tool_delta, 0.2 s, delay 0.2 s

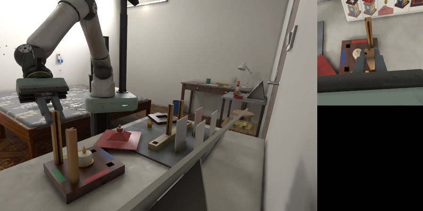R -260 156 410, 57 66 -50, -66 0 -75, 17. Base. Camera 320, 2 25 97, 100 -7 0

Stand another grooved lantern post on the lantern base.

R486500512500500500483 B500500500
